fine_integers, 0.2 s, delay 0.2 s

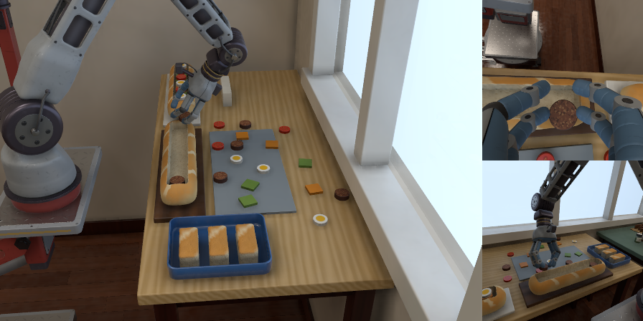R 596 271 124, -57 17 -80, 0 98 20, 25, tips 18 -22 146, 18 19 146, -18 24 146, -18 -24 146. Base. Camera 651 -1032 779, 8 84 -54, 100 -9 0
59635,27101,12449,795,-25188,-2567,2500,1842,-2152,14614,1842,1948,14563,-1842,2423,14617,-1842,-2391,14636,0,0,0

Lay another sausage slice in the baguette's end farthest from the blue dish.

57594,26720,8632,1087,-25086,-3486,2444,1842,-2150,14618,1842,1883,14537,-1842,2026,14538,-1842,-1988,14554,0,4,1
